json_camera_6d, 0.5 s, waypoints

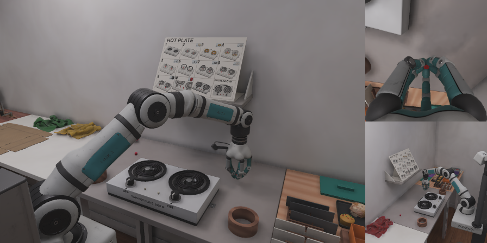R 227 222 1024, 1 94 34, 92 -14 37, 11, tips 0 -11 147, 12 -3 147, 9 12 146, -9 12 147, -12 -4 147. Base. Camera 609, -1 -94 -33
{"arm": {"position": [0.227, 0.222, 1.024], "rotation": [-0.399, -0.304, 0.865, 0.917, -0.143, 0.373], "gripper": 0.011, "thumb": [0.000, -0.011, 0.147], "index": [0.012, -0.003, 0.147], "middle": [0.009, 0.012, 0.146], "ring": [-0.009, 0.012, 0.147], "little": [-0.012, -0.004, 0.147]}, "base": [0.000, 0.000, 0.000]}

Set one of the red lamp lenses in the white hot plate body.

{"arm": {"position": [0.105, 0.194, 0.959], "rotation": [-0.633, -0.253, 0.732, 0.774, -0.215, 0.595], "gripper": 0.000, "thumb": [0.000, -0.003, 0.143], "index": [0.001, 0.000, 0.141], "middle": [0.003, 0.004, 0.141], "ring": [-0.001, 0.003, 0.141], "little": [-0.003, -0.001, 0.141]}, "base": [0.000, 0.000, 0.000]}
